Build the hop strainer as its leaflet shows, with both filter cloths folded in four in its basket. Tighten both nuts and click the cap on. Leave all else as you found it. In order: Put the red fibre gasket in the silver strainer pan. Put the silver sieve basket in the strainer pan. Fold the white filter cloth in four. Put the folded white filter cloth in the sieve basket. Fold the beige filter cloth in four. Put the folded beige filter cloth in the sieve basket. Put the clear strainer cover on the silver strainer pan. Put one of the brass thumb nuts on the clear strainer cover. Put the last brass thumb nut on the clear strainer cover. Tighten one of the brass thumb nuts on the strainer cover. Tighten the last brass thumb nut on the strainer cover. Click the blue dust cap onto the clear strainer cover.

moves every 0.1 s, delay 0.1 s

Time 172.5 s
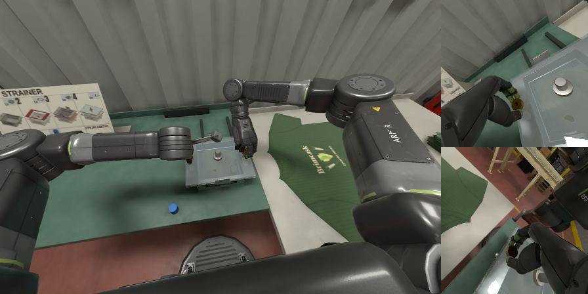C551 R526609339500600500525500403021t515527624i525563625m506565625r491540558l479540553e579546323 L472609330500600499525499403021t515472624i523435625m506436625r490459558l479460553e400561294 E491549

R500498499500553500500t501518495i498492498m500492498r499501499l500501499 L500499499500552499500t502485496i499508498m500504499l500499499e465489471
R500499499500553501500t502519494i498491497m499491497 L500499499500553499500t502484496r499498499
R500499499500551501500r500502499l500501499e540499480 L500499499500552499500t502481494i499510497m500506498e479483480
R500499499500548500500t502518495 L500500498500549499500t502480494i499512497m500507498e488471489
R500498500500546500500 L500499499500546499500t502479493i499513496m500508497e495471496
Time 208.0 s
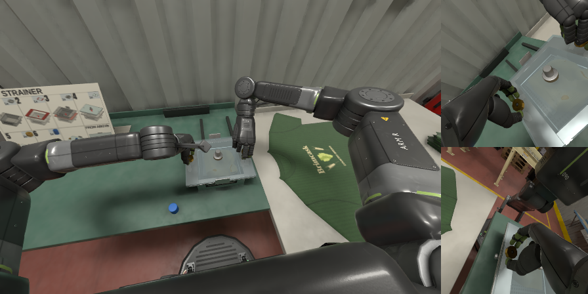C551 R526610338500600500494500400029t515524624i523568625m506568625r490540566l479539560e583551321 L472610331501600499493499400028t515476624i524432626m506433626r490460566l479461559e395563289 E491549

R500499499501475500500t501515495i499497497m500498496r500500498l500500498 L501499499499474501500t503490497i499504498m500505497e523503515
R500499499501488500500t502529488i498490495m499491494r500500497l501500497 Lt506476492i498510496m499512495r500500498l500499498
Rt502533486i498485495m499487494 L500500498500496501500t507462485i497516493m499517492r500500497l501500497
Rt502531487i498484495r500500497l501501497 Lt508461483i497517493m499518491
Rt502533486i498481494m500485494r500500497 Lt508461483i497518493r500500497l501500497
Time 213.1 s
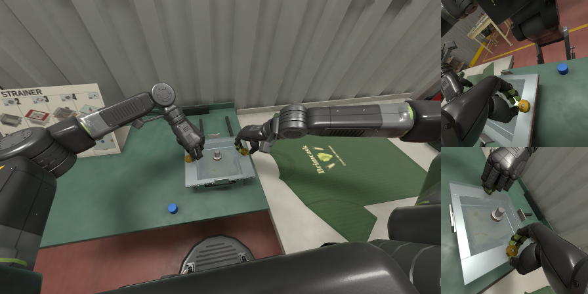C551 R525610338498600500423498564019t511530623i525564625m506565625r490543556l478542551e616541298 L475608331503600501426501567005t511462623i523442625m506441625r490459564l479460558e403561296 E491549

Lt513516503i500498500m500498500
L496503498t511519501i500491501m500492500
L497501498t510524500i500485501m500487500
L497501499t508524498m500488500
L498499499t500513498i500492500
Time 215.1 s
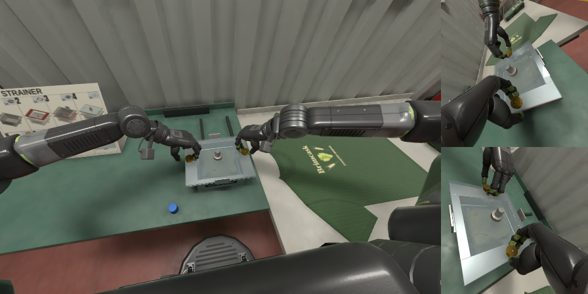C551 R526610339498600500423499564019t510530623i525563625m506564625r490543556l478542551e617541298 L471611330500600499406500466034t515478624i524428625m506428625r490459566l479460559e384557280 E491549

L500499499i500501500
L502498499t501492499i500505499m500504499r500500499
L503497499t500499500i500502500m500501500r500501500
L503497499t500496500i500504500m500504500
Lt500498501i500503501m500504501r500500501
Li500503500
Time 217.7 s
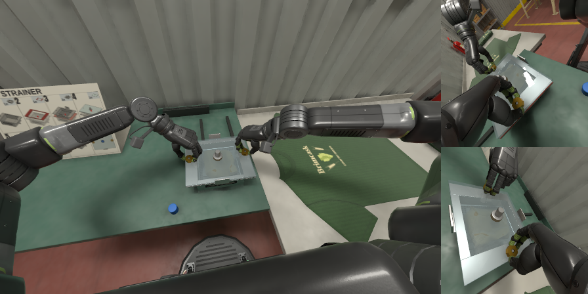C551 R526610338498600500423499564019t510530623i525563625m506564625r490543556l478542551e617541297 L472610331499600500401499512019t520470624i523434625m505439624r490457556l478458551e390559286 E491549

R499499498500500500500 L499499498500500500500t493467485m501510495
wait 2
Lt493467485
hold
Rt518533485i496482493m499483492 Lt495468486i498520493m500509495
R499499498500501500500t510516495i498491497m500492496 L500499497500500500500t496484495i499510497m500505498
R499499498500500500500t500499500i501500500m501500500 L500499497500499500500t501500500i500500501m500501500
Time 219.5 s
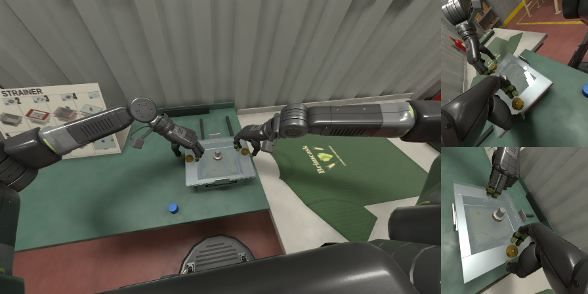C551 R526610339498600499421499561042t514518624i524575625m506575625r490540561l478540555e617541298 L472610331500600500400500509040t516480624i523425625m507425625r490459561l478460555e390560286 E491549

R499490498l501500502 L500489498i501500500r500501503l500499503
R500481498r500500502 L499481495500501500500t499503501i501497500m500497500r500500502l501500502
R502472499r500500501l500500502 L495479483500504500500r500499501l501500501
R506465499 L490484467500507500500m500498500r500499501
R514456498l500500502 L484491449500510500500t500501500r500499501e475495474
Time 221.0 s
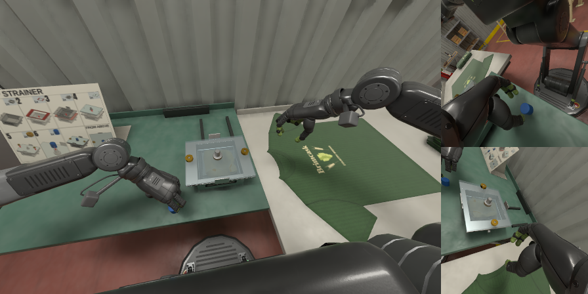C550 R559586336500600500421500561041t515519624i524575625m506575625r490540566l478540560e634546268 L460618292500600500407500536046t515484625i524423626m507423625r490460566l479461560e373563264 E491549

hold
hold
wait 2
L500500501
hold
hold
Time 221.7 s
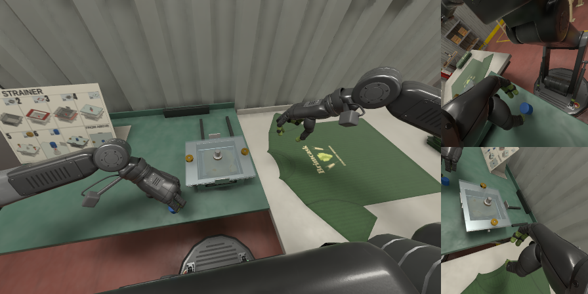C550 R560586336500600500421500561041t515519624i524575625m506575625r490540566l478540560e634545269 L460619292500600500407500536046t515484625i524423626m507423625r490460566l479461560e373563264 E491549

hold
R500499500 L499508500
L499517500
L499522500e503506502
L499522501500499500500
L499519501
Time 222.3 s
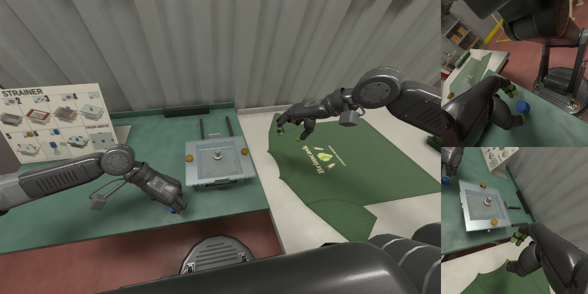C550 R560586337500600500421500561041t515519624i524575625m506575625r490540566l478540560e634545269 L460625292500600500407500536046t515484625i524423626m507423625r490460566l479461560e374565264 E491549

L499517500
L499510499
L500504499
hold
Lt500497500i500503500m500503500
Lt500494500i500505500m500505500
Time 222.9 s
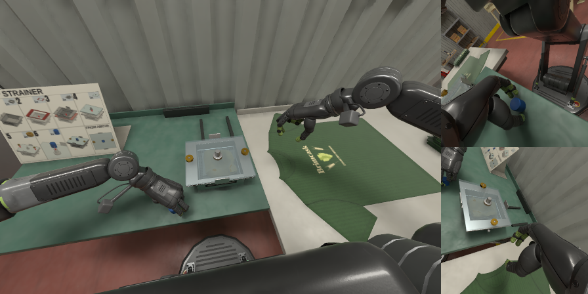C550 R560586337500600500421500561041t515519624i524575625m506575625r490540566l478540560e634545269 L460631292500600500406500535046t515484625i524423626m507423625r490460566l479461560e375568264 E491549

Li500505500m500505500
Lt500495500i500506500m500505500
Lt500495500i500506500m500505500
Lt500495500i500506500m500505500
Lt500495500i500506500m500505500
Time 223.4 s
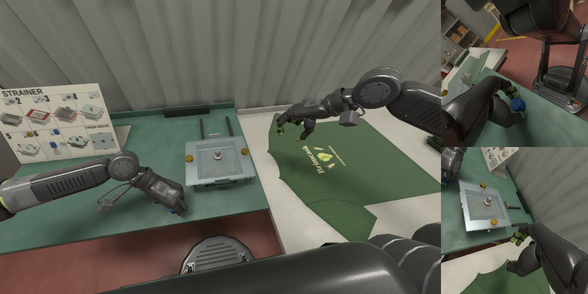C550 R560586337500600500421500561041t515519624i524575625m506575625r490540566l478540560e634545269 L460631292500600500406500535032t515477625i524430626m507430625r490460566l479461560e375568264 E491549

Lt500495500i500506500m500505500
Lt500497500i500504500m500505500
L499500500t500499500i499500500m500503500
Lt501491497i499505498m500503498r500500499l500500499
Lt501483495i498509497m499506497r500500497l500500498
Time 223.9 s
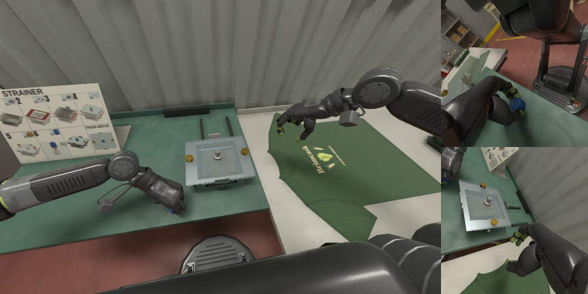C550 R560586337500600500421500561041t515519624i524575625m506575625r490540566l478540560e634545269 L460631292500600500406500535024t515474625i524435626m507435626r490460566l479461560e375568264 E491549

Ll501500497
Lr500500497
Lr500500497l501499497
hold
Lr500500497l500500498
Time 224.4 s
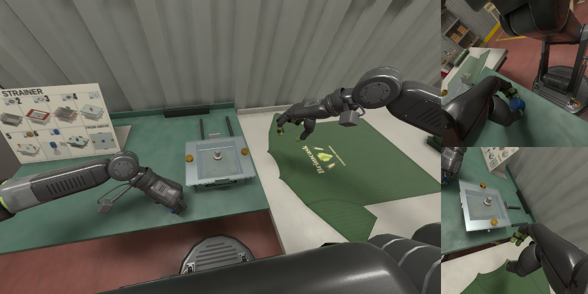C550 R560586337500600500421500561041t515519624i524575625m506575625r490540566l478540560e634545269 L460631292500600500406500535021t514472624i524435626m506436625r490460562l479461556e375568264 E491549

Lr500500497l500500498
L499493500
L499483500r500499498l500499498
L500473500
L501468501
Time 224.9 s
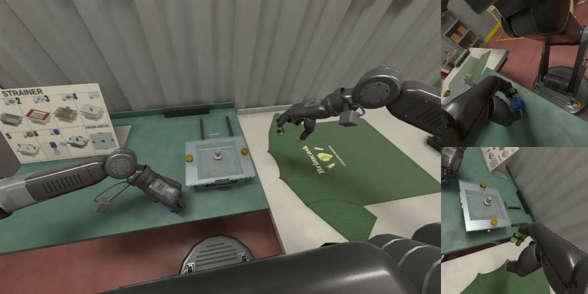C550 R560586337500600500421500561041t515519624i524575625m506575625r490540566l478540560e634545269 L460627292500600500406500535021t514472624i524435626m506436625r490460558l479460553e374567264 E491549

L503462504r499499499l500499499
L506455507
L511449513e508479519
L517445519499499500500r500499499l500499499e513475527
L525450529499497500500m500506498
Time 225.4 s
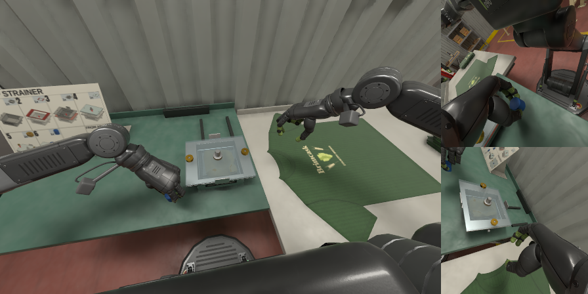C550 R560586337500600500421500561041t515519624i524575625m506575625r490540566l478540560e634545269 L463606296500600500406500535021t514472624i524435626m506436625r490458557l478459552e375559268 E491549

L534463538500496500500r500499499
L541479546500495500500r500499499
L545492549500495500500t502483495i499510497
L546498551500494500500t502481495i499511497m500507497e548495542
L545500551501494500500t502480494m500508497e549495537
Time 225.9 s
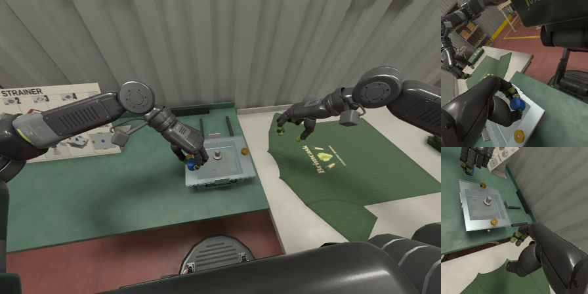C551 R560586336500600500421500561041t515519624i524575625m506575625r490540566l478540560e634545268 L482593316500600499404500528021t514472624i524436626m506436625r490457556l478458551e390552287 E491549

L540501546501495500500e546497530
L533503537501496500500e539502522
R498499499 L522507526501497499500e527503514
L511514514
L502515504
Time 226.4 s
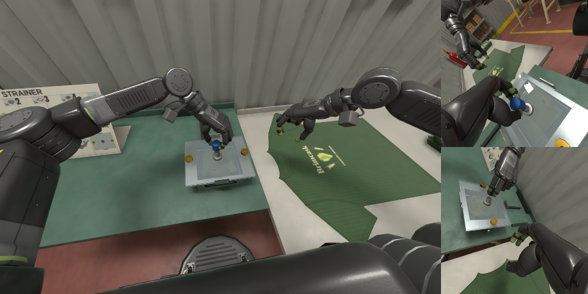C551 R559586336500600500421500561041t515519624i524575625m506575625r490540566l478540560e633545268 L498595334500600499402500522020t514472624i524436626m506436625r490457556l478458551e410552301 E491549

hold
hold
L499499499
hold
Lt503477492i497514496m500510496
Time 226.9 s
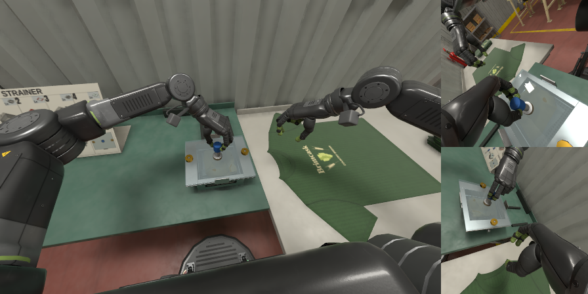C551 R559586337500600500421500561041t515519624i524575625m506575625r490540566l478540560e634545269 L499598335500600499402500521020t514472624i524436626m506436625r490457556l478458551e411554301 E491549

L499502499t504471489i497517494m499513494
L498504499t504470488
L498505499t504469488i497518493m499514494
L499505499
L499505499
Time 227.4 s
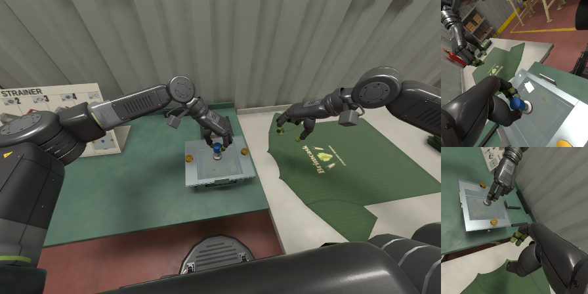C551 R559586337500600500421500561041t515519624i524575625m506575625r490540566l478540560e634545269 L499600335500600499402500521020t514471624i524436626m505437625r490457556l478458551e411554301 E491549

L499506499
L499507498
L499509498
L499511498500500501500
L499512498
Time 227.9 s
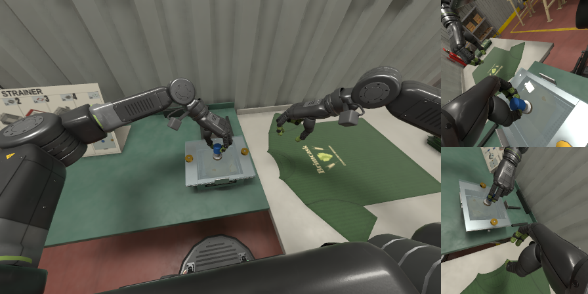C550 R559586337500600500421500561041t515519624i524575625m506575625r490540566l478540560e634545269 L499602335500600499402500521020t514471624i523436625m505437625r490457556l478458551e411556301 E491549

L499506500
L499505500
L499505500
L499506500
L499506500
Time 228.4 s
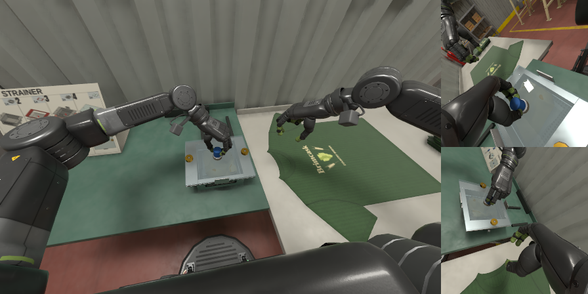C550 R559586337500600500421500561041t515519624i524575625m506575625r490540566l478540560e634545269 L499606335500600500402500521020t515472624i523436625m505437625r490457556l478458551e411558301 E491549

L499507500
L499509500
L499510500
L499510501
Li498517495
L499500501500500500500
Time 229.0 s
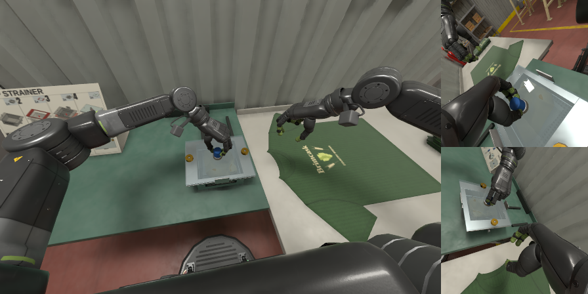C550 R560586337500600500421500561041t515519624i524575625m506575625r490540566l478540560e634545269 L499606336500600500402500521019t515472624i523436625m505438624r490457556l478458551e412559302 E491549

hold
hold
hold
hold
hold
L499500501
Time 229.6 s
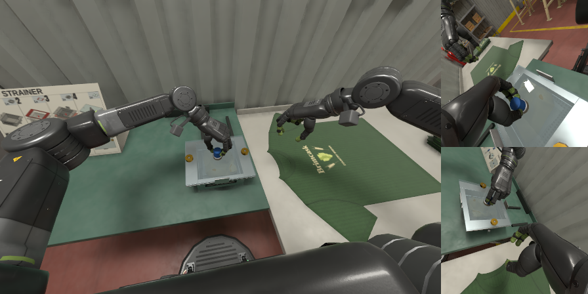C550 R559586337500600500421500561041t515519624i524575625m506575625r490540566l478540560e634545269 L499606335500600500402500521019t515472624i524436626m505438624r490457556l478458551e411559301 E491549

L499499500
L499498500
L499497501m500513494
hold
L499497500500500500500
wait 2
Lt501483495i499509497m500507497
L499497500t499500500i500501500m500501500
Lt500501500i500499500m500499500
Lt500501500i499498500m500499500
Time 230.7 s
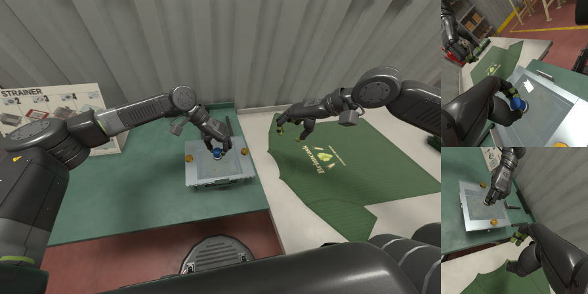C551 R559586337500600500421500561041t515519624i524575625m506575625r490540566l478540560e633545269 L499606335500600499402500521021t515472625i524435626m506437625r490457556l478458551e411558301 E491549

Lt500501500i499498500m500498500
Lt500502500i500498500m500497500
Lt500507499i500492499m500492499r500501504l501502502
Lt500508500i500491499m500491500r500501503l500501502
Li500493499r500502507l500501504
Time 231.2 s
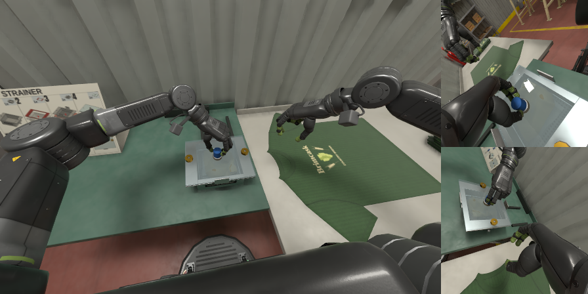C551 R559586337500600500421500561041t515519624i524575625m506575625r490540566l478540560e634545269 L499605335500600500402500521029t515476625i524431626m506432625r490457556l478458551e411558301 E491549

Li500498500r500501504l500501503
Lt500501500l501503504
Lm500499500r500500502l501502503
Lr500500502l501501503
Lr500500502
